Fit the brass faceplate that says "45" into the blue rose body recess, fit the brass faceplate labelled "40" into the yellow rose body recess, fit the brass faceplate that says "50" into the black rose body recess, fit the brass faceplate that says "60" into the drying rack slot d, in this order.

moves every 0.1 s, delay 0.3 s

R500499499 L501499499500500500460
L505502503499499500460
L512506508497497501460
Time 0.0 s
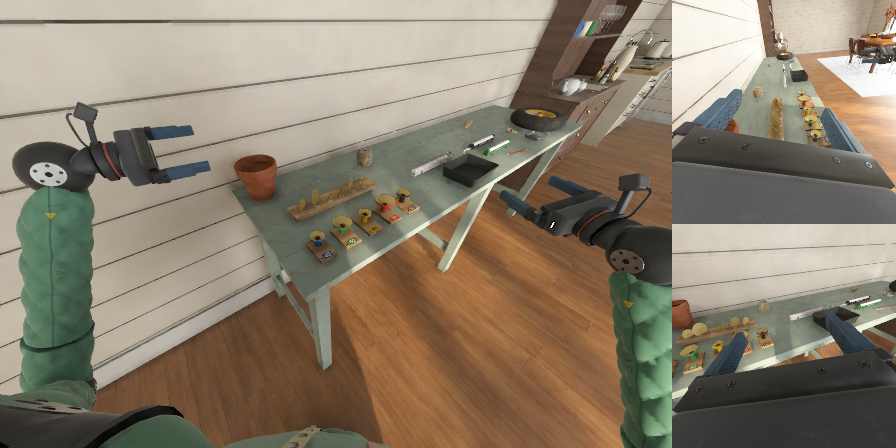C542 R609571354480507598596482521110e641663222 L428551364582507556552530420110e352652271

L522512517495495502460
L531517525493493502460
R501499499 L539522531491491502460e501490527
L541524532490490503477e507492534
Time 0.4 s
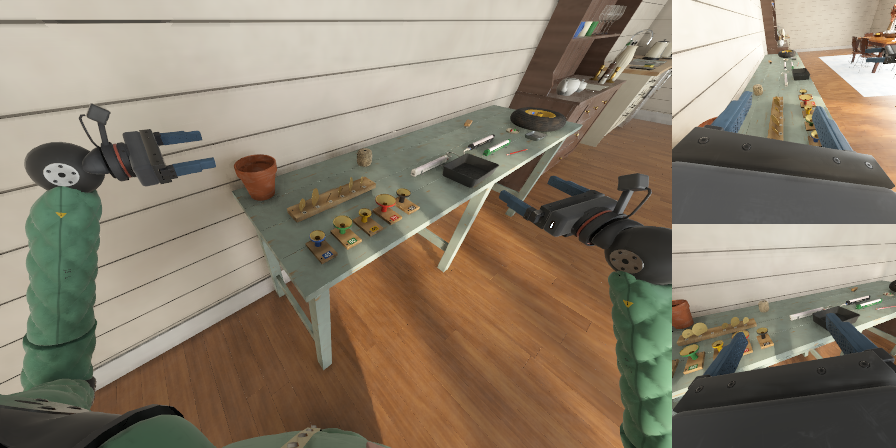C542 R609571355480507598596482521110e641663222 L431554367581509558554529421073e351651272

R501499498 L543526534490490503500e515495540
L543526534490490503500e524499544
L542525533490490503500e532503545
L542525533489490503500e538504545
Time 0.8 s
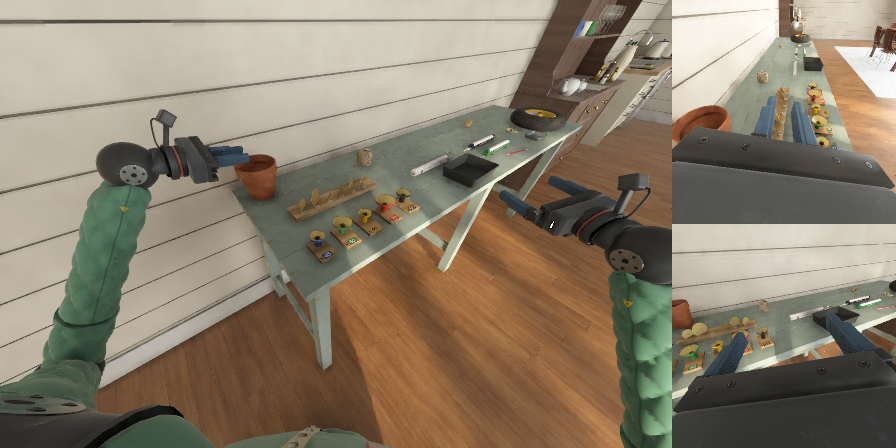C542 R609571355480507598596482521110e641663222 L447564380572520566563521425022e352648281

L543525533489490503500e544505545
L542525533490490503500
L543526534490489503500
R500498499 L541525533489489503500
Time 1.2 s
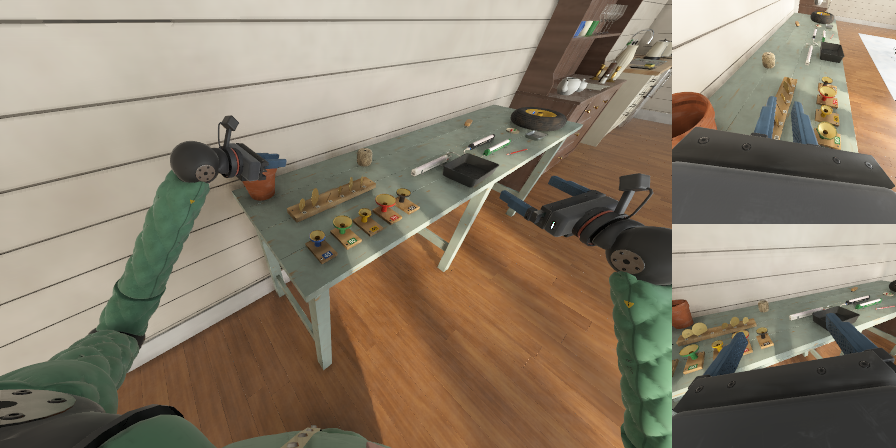C542 R609572354481507598596482520110e641663221 L465575394562534571572513432022e363648299

R499498499 L541525532489490503500
L542525533490490503500
L541526533490490503500
L541527533490490503500e554499527
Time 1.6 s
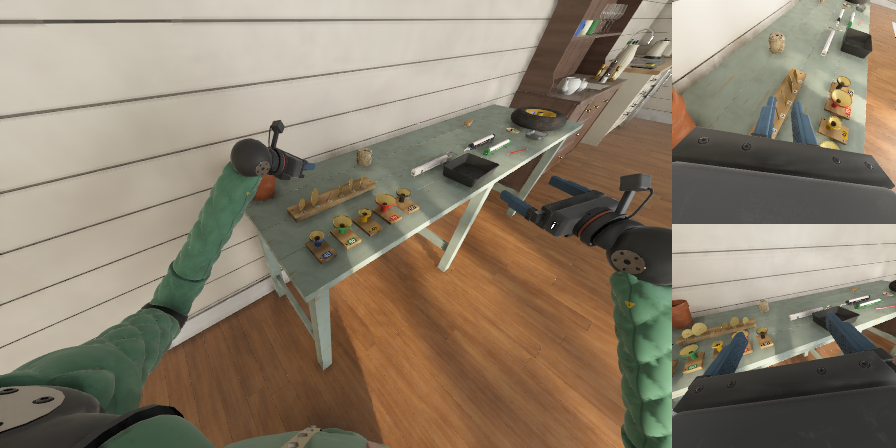C542 R609571354481507598596482520110e641663221 L482586408549547573581506442022e382650315

L540527532489490503500e552496525
L540527532489490503500e532480531
L539526532490490503500e508459540
L536527533491490503500e498448544
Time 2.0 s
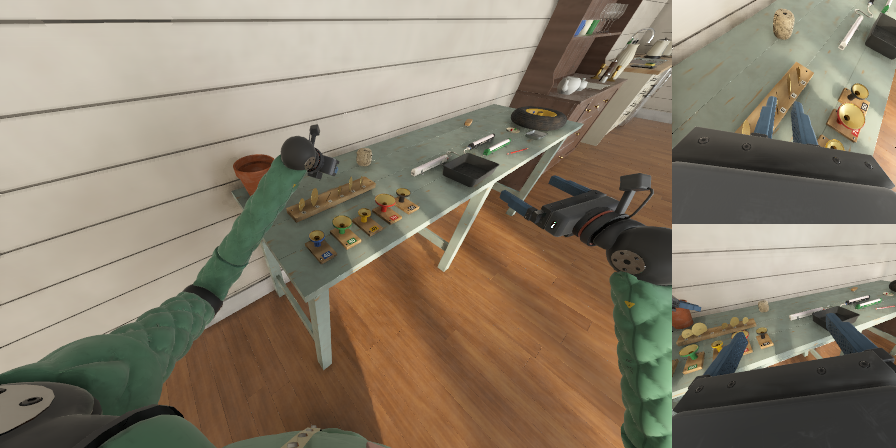C542 R609571354480507598596482521110e641663221 L500598422536560572588503453022e403649327

L534527532492492502500e507454538
L532527530494494501500e515464529
L525523525496497500500e518480518
R499498498 L516518519e517493508
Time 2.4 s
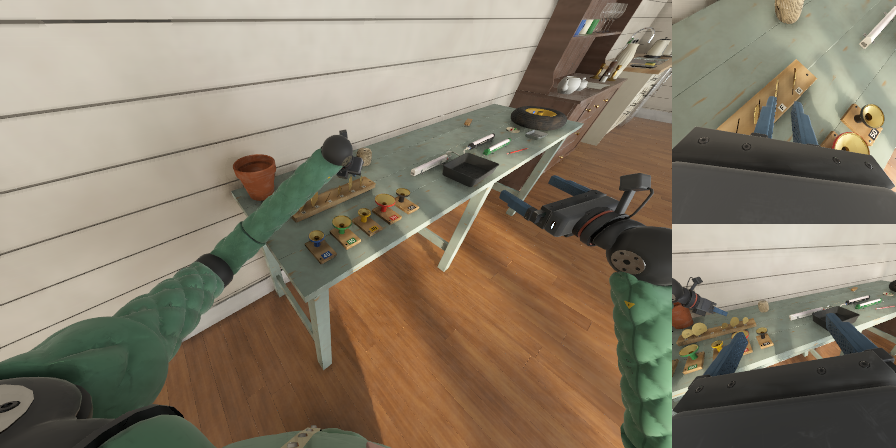C542 R608571354480507598596482521110e641663221 L517610436523571567594501467022e410635342

L507512511
hold
hold
hold
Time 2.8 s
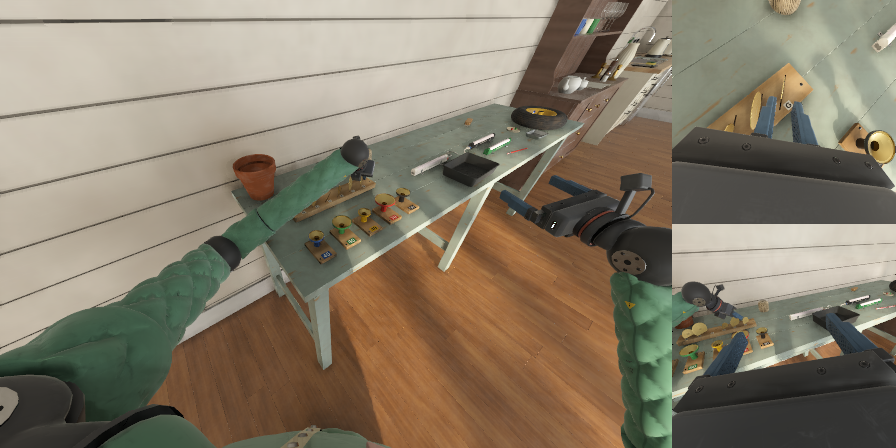C542 R608572353480507598596482521110e640663221 L526620446519575564596500470022e415626349

hold
L500499499
hold
L499497498
hold
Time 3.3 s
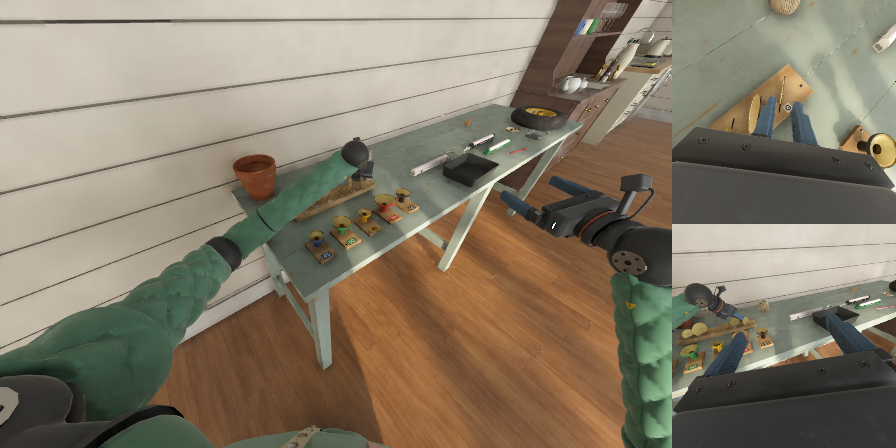C542 R608572353480507598596482521110e640663221 L526621447520574564595500470022e416626349

hold
hold
L500503504500499500500
L501507508e502492506
L501510510500499500500e497485509
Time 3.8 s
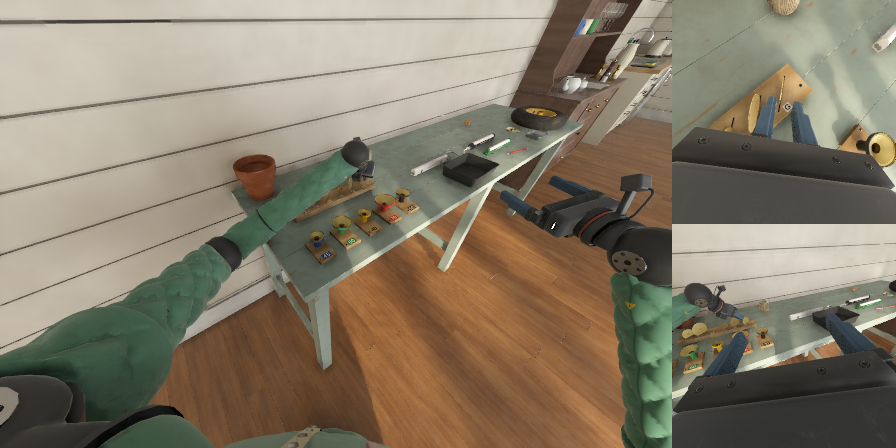C542 R608572353480507598596482521110e640663221 L526620446520574564595500470022e416626349

L500509509e499489507
L500507507
R499498499 L500504504
L500501502
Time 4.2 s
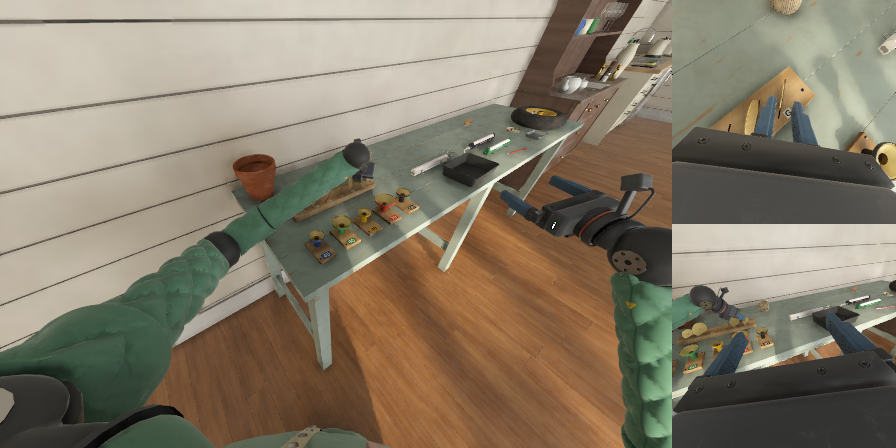C542 R608571353480507598596482521110e640663221 L527624450519574564596500472022e415623351

L500500500500500500478
hold
hold
hold
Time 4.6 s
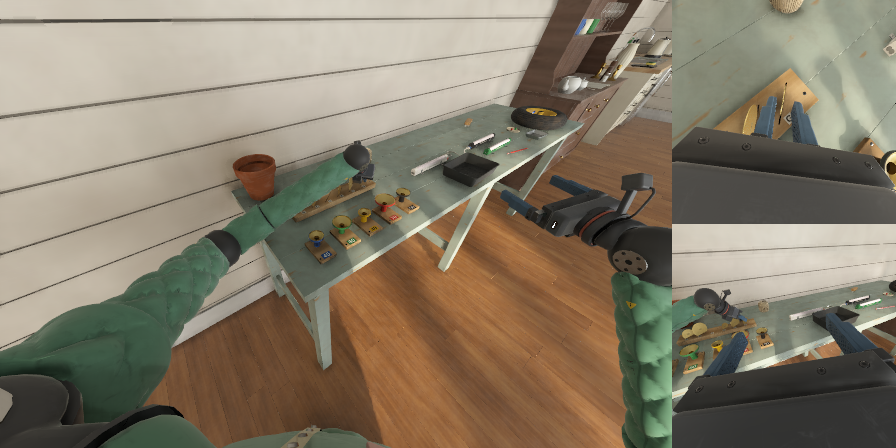C542 R608571353480507598596482521110e641662221 L528626452519574564596500471022e416622352

hold
hold
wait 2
L499497499
L499489499
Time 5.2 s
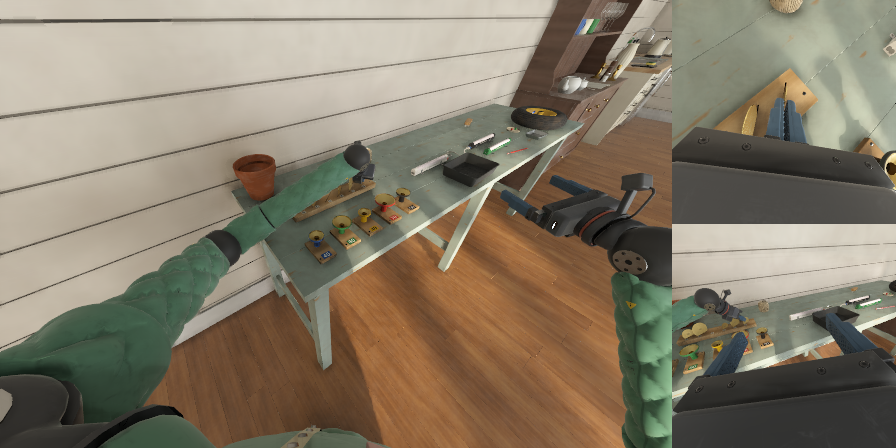C542 R608571353480507598596482521110e641662221 L528626452519575564596500472000e416622352

L497479497
L491473485501503502500
L484473471502507504500
L480476462504514508500
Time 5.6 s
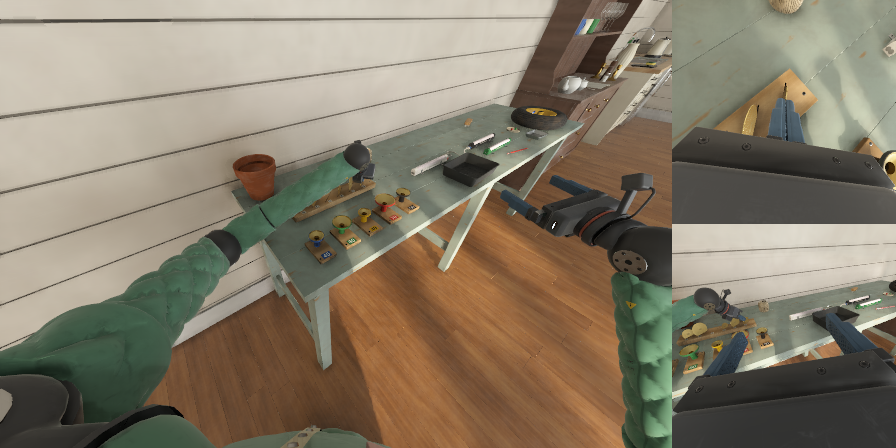C542 R608571353480507598596482521110e641662221 L528624452519575564596500472000e416622352

R498498499 L479483460505519512500
L480488460506522515500
L480491460506524515500
L480492459505524515500
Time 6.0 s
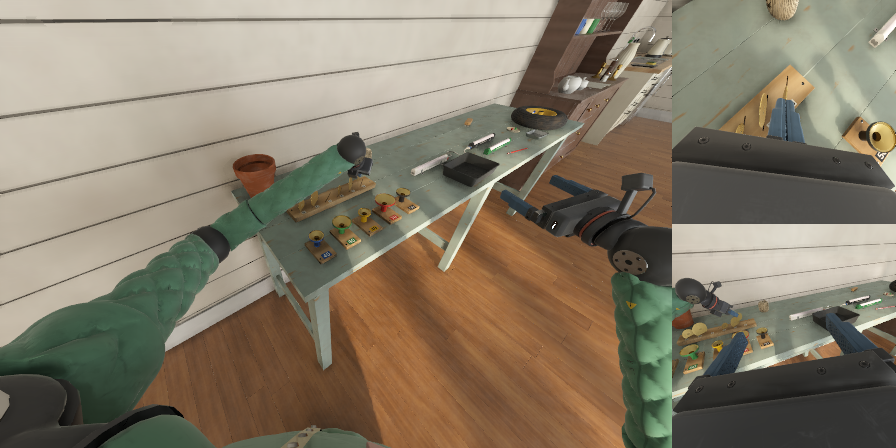C542 R608571353480507598596482521110e641662221 L522614442521574564592507462000e406618352

L479493459505524515500
L480493459506524515500
L479494459506523515500
L479494458505523515500
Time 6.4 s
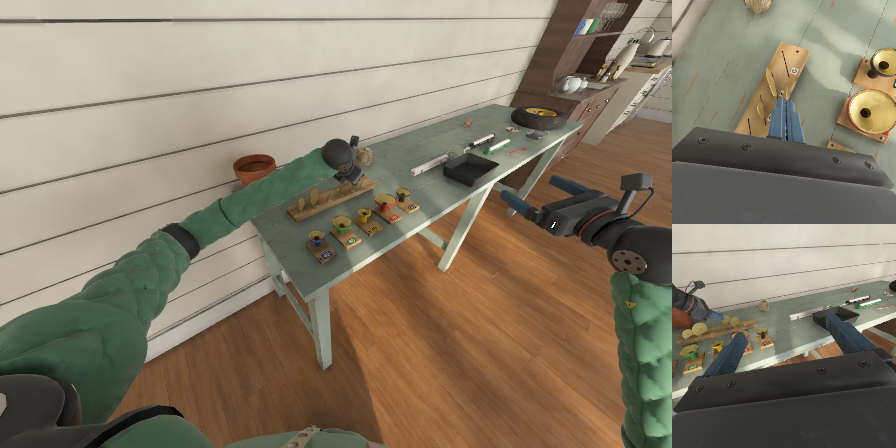C542 R608571354480507598596482521110e641663221 L514610426526573563572529437000e389612349

L480495459505523515500
L480496459506524515500
L479496459506524515500
L478496458505524515500
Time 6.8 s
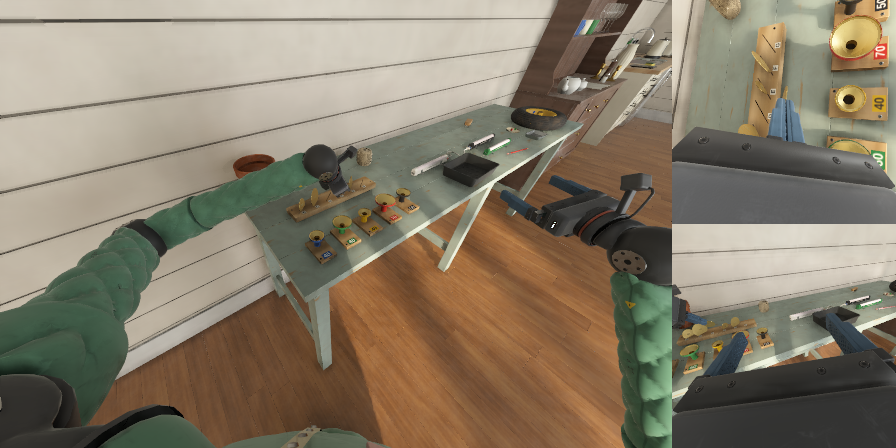C542 R608571354480507598596482521110e641663221 L506608409531574560539548422000e373604344

L479496458505523514500
L479497458506523515500
R500499499 L479499458506523515500
L479501459505521513500
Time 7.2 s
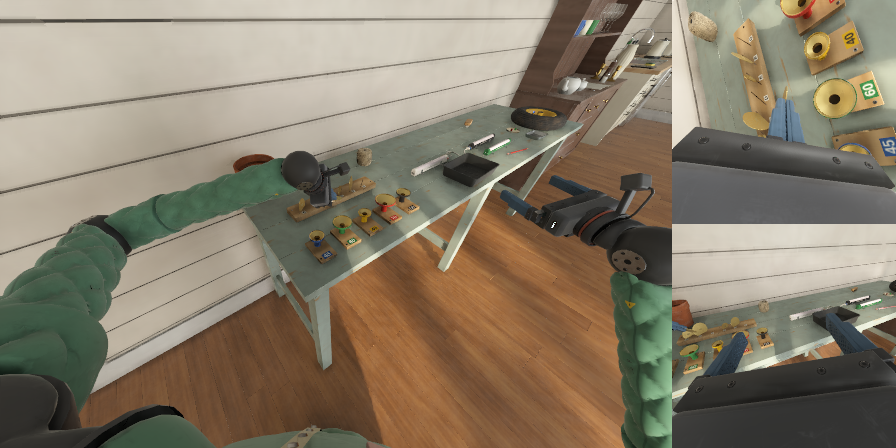C542 R609571354480507598596482521110e641663221 L498607392534575556500560420000e359596338

L480504460504518511500
L486508470502511507500
L491511482e491497490
L496508492
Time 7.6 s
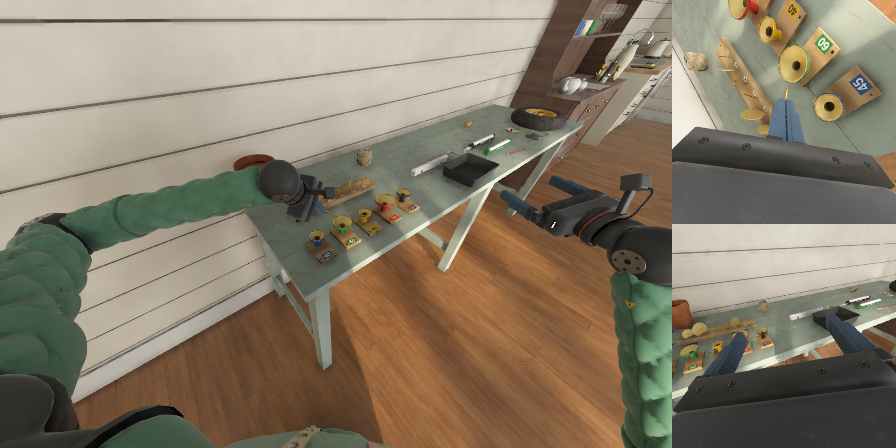C542 R609571354480507598596482521110e641663221 L489607375536578552464563431000e347589330

L499502497
hold
hold
R500498498 L500503499
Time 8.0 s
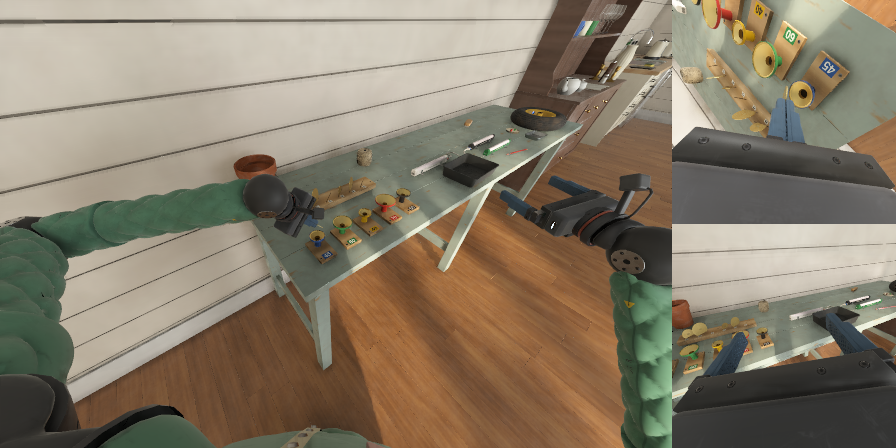C542 R609571354480507598596482521110e641663221 L485611367536579550453561436000e342587325

L501508499
L502511500
L502510501
L501507501
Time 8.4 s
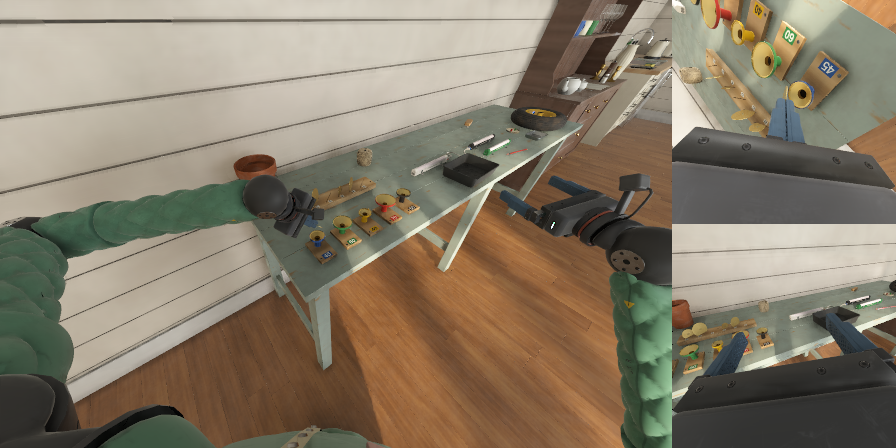C542 R609571354480507598596482521110e641663221 L485611367536579550453561436000e342587325

L501504501
L501502500
L501502500500500500512
hold
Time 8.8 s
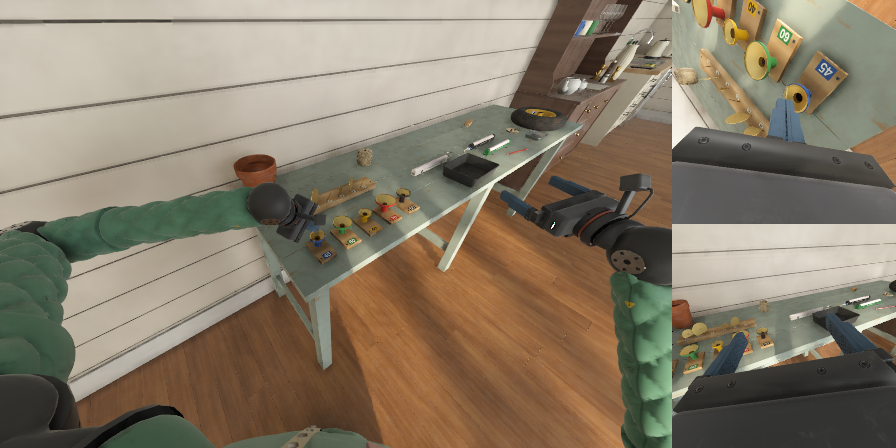C542 R609571354480507598596482521110e641663221 L486616368536579549453561436000e342590325

hold
hold
hold
L499500498
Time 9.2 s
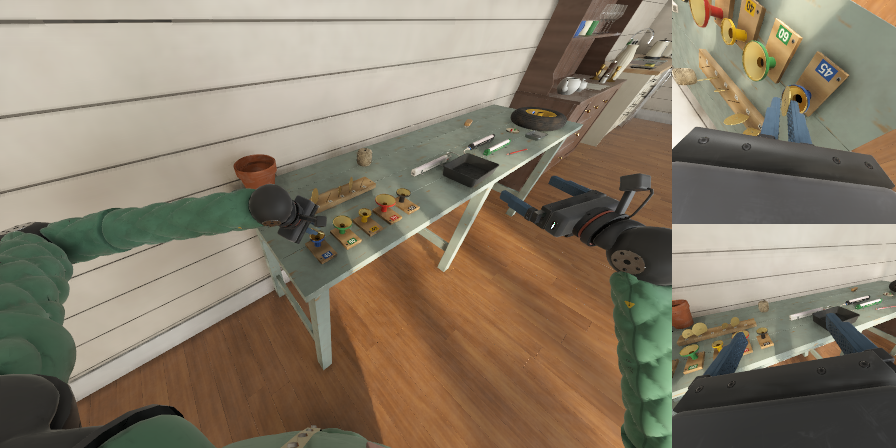C542 R609571354480507598596482521110e641663221 L486617368536579549453561436012e343590325

L499503497
L498505496
L497505496
L497505496
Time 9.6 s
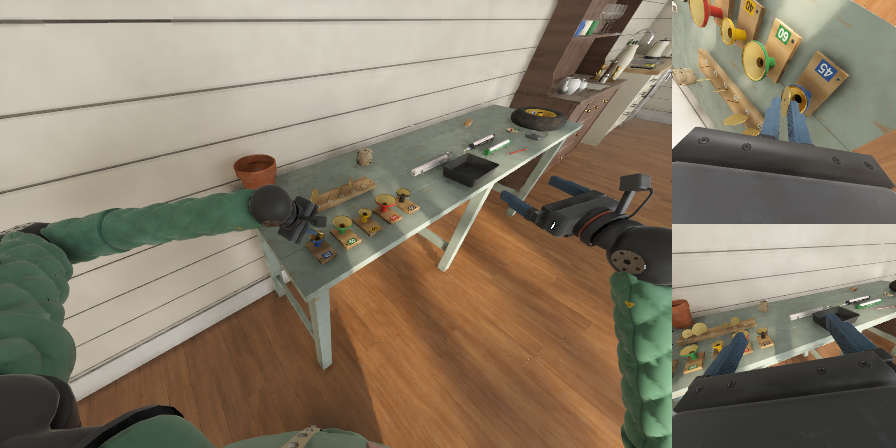C542 R609571354480507598596482521110e641663221 L486618368536579549453561436012e343590325

L498505497
L498503497
L498502496
L497501495
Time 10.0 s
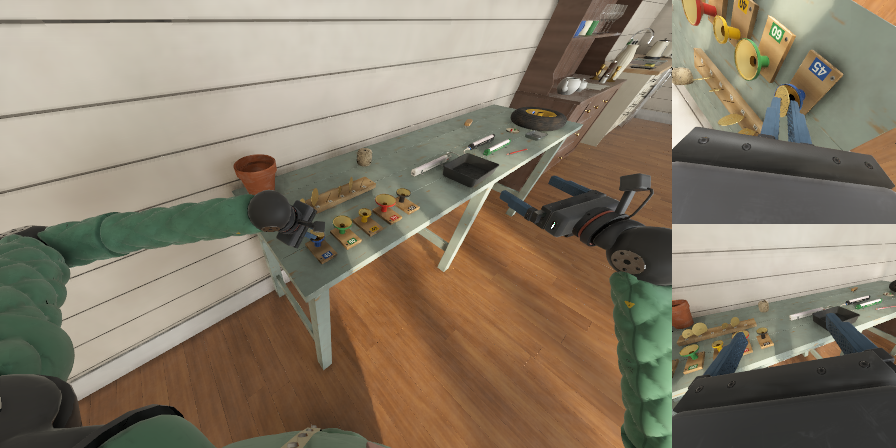C542 R609571354480507598596482521110e641663221 L485620367536579549453561436012e342591323

L497500495
L497498495
L498495496
hold
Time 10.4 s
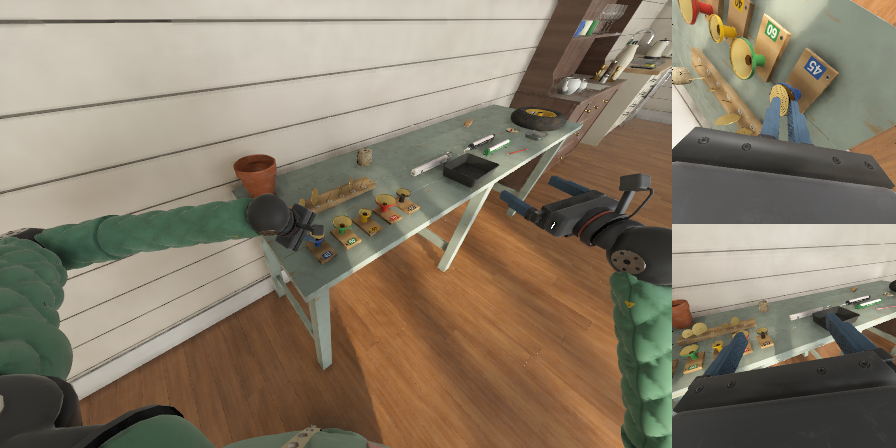C542 R609571354480507598596482521110e641663221 L484622365536579549453561436012e341592322

L499498498
hold
hold
L500488500498494496510
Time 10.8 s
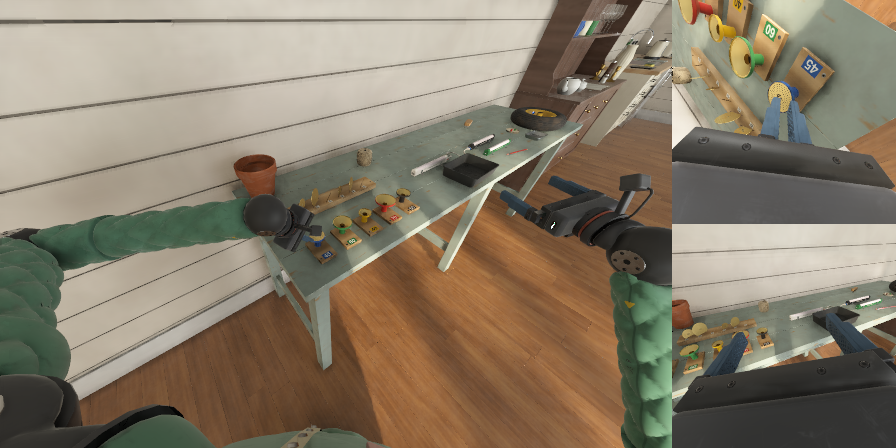C542 R609571354480507598596482521110e641663221 L483621364536579549453561436012e340591321

L501478503496487491500
L505477514495481488500
L509482527495477486500
L511488535494475485500e521513518
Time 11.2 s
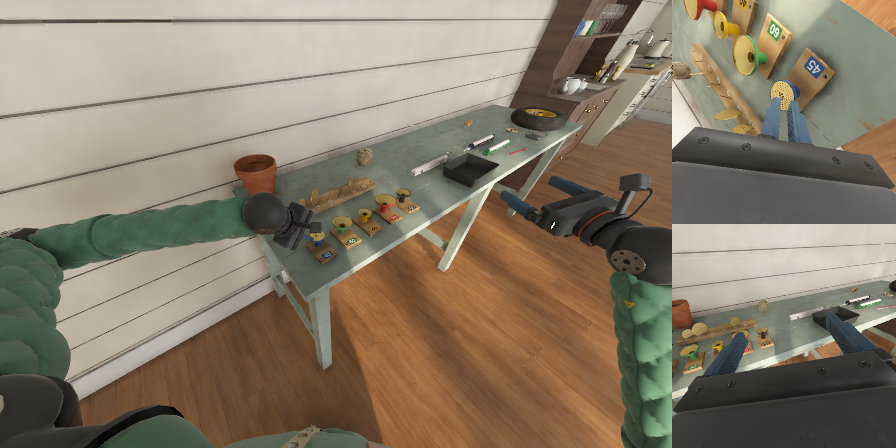C542 R609571354480507598596482521110e641663221 L483618364536579550460562432012e340591321

L511493536494476485500
L511495537494476485500
L511497536494475485500
L511499535494475485500
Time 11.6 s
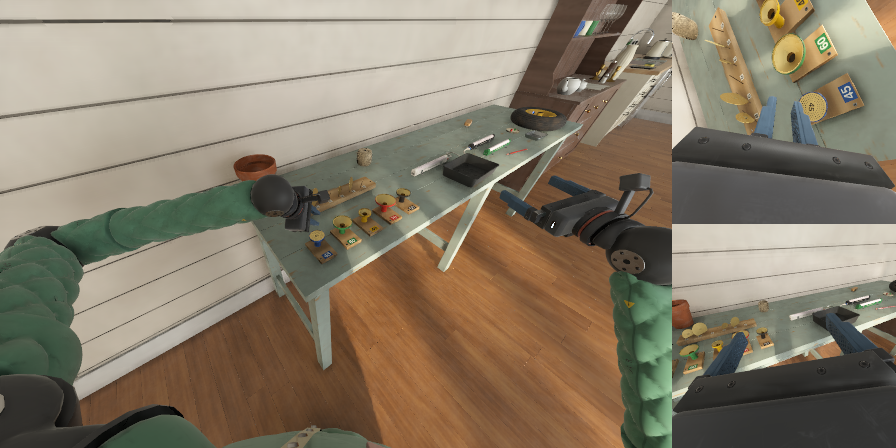C542 R609571354480507598596482521110e641663222 L487612376535576555497559419022e345594326

L512500537494475484500
L511500536494476485500
L510501536494476485500
L510502536494475485500
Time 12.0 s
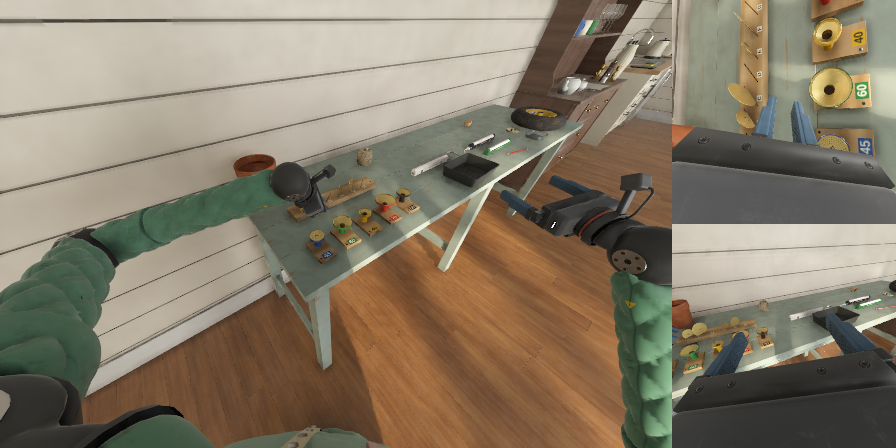C542 R609571354480507598596482521110e641663221 L492611392531575559539547421022e355602332

L510503536495475485500
L510504536495475485500e533519511
L510506536494475485500
L510508537495477486500
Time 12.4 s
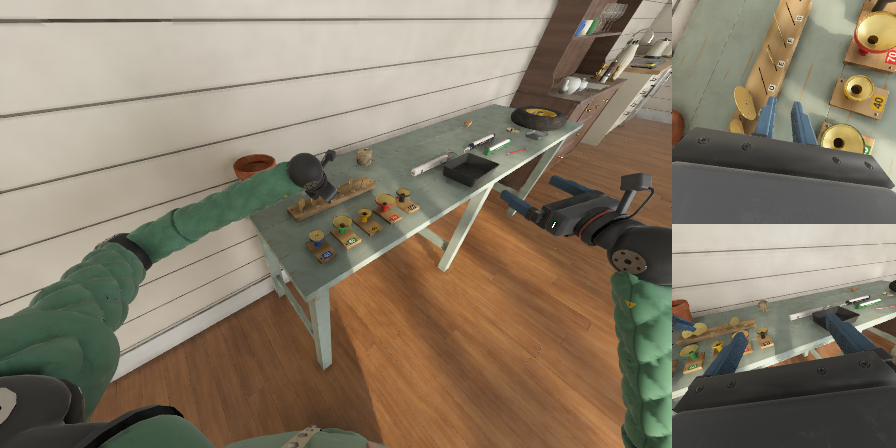C542 R609571354480507598596482521110e641663221 L496612407525575562572527437022e367611337

L510512535495481488500
L508514529497487492500
L505513520
L502507508501499499500
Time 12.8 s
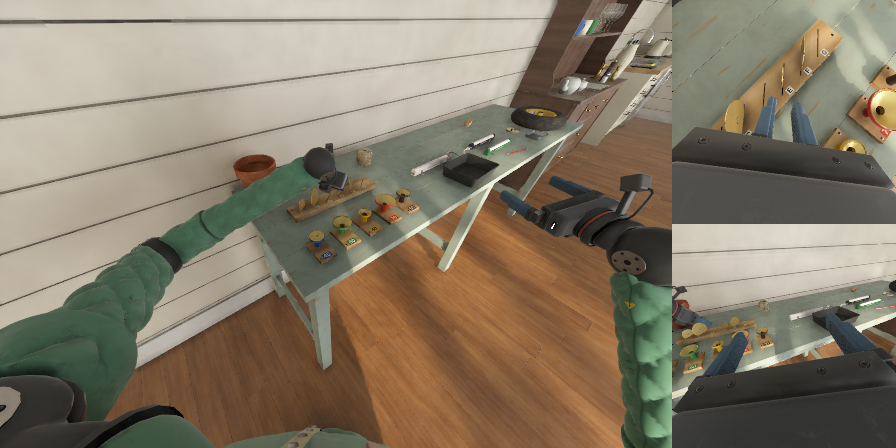C542 R609572354480507598596482521110e641663221 L501616423520575563593506464022e381618341

L499502502
hold
hold
hold
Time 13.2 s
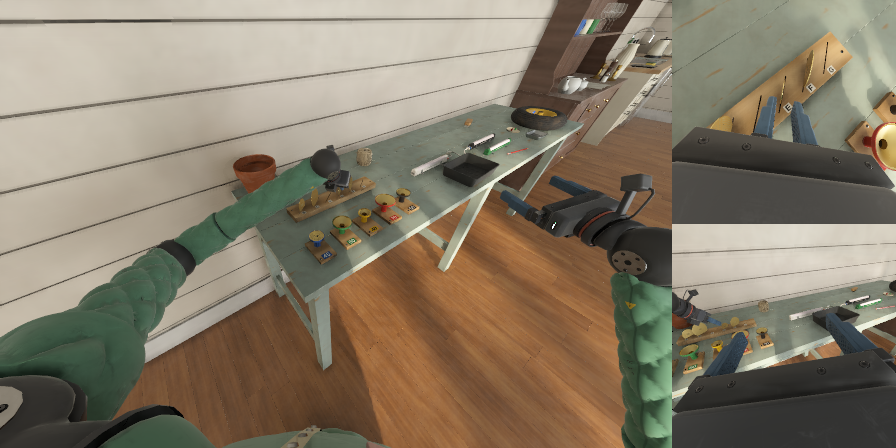C542 R608572353480507598596482521110e641663221 L503621430518576563596500472022e387622342

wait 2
L498497500
hold
L498498499
hold
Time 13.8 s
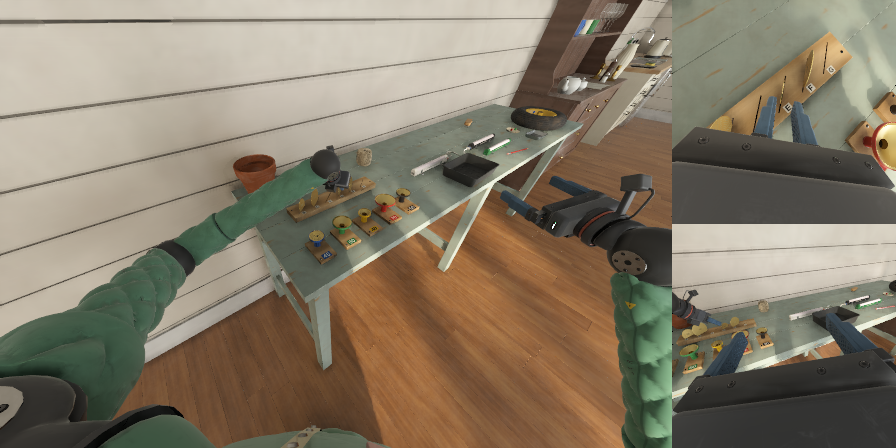C542 R609572354480507598596482521110e641663221 L503621430519576563596500472022e387622342

hold
L500504503
L501509507
L502511509
L502510509
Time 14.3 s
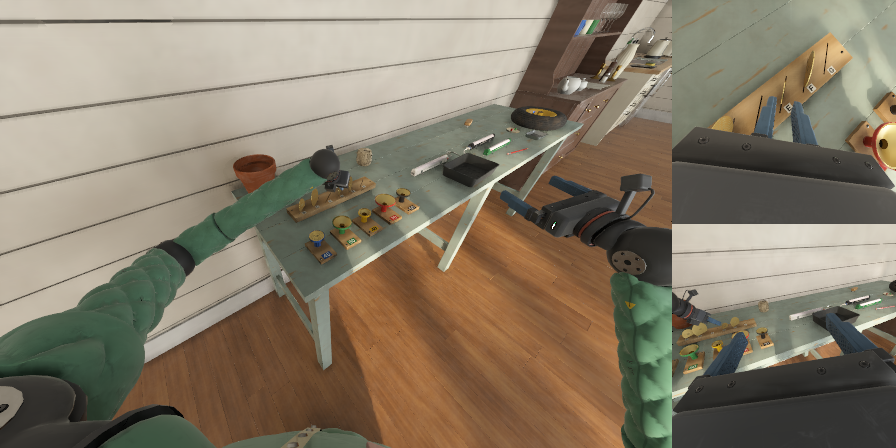C542 R608572354480507598596482521110e641663221 L503621430519575563596500472022e387622342

L501507507
L500505504
L500502502
L500500500500500500478
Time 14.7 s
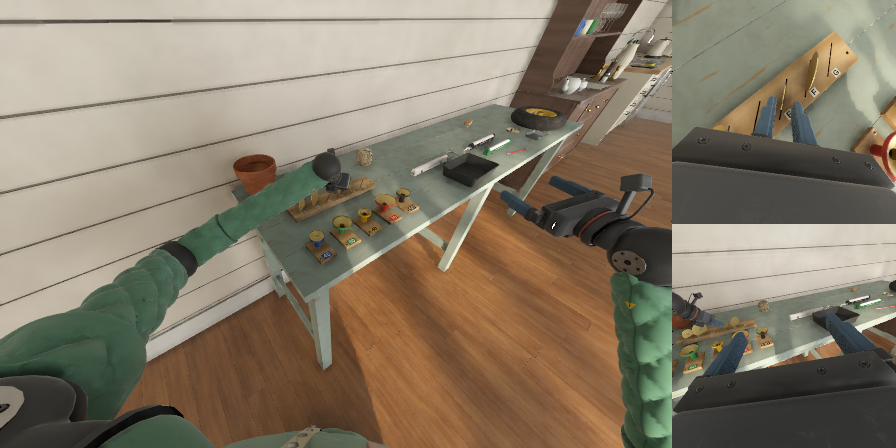C542 R609572354480507598596482521110e641663221 L504625434518576563596500472022e389623342

hold
hold
hold
L499497500
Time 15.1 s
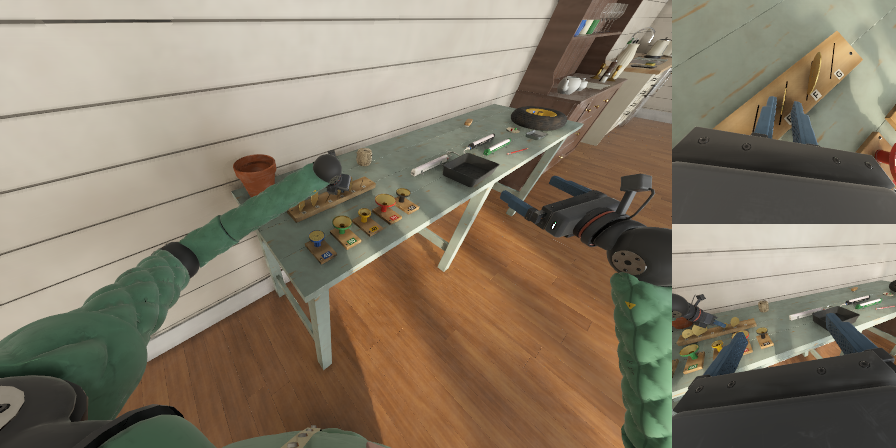C542 R609571353480507598596482521110e641663221 L504627435518576563596500472020e389624342

L499489500
L500479498500501500500
L503472491502505503500
L506472484503509507500
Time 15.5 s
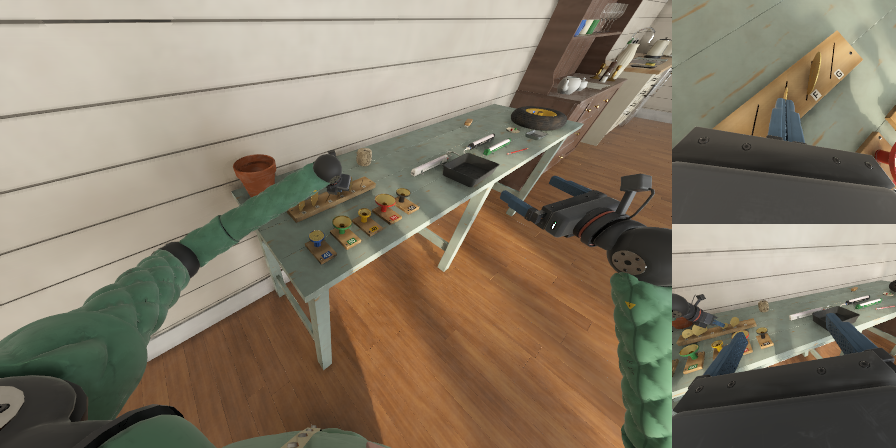C542 R609572354480507598596482521110e641663221 L504627435518576563596500472000e389624342

L508478480505515511500
L508484480506520514500
L508490480506522515500
L508490481506522515500
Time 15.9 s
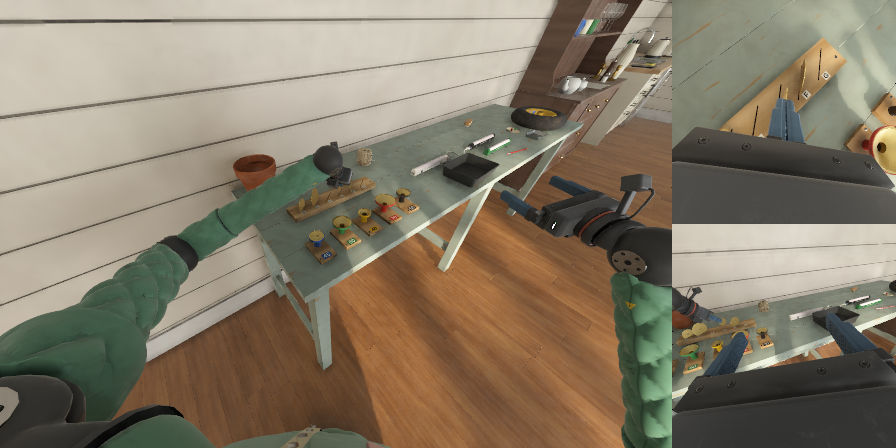C542 R609572353480507598596482521110e641663221 L506618432519575563594505465000e389619345

L509492479507522515500
L508493479507522515500
L509494479506522515500
L509494479506522515500
